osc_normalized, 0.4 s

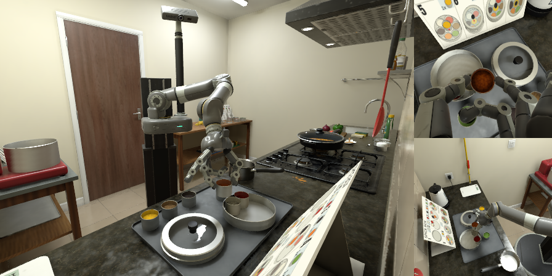R 735 103 129, 57 -6 -82, -7 -100 2, 50, tips 0 -38 175, 30 126 155, 0 35 179, -30 -25 119. Camera 1299 -174 419, -91 35 -22, 36 93 0

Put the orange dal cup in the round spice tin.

[0.397, 0.341, -0.025, -0.003, 0.002, -0.054, 0.53, 0.000, 0.000, 0.000, 0.000, 0.000, 0.000, 0.000, 0.000, 0.000, 0.000, 0.000, 0.000]
